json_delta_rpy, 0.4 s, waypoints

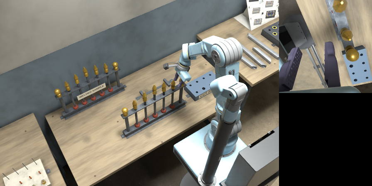R 428 28 354, 5 34 -94, 99 -15 0, 39. Base. Camera -380 672 1562, 55 -28 -79, -52 -85 -6

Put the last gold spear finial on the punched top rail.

{"done": true}
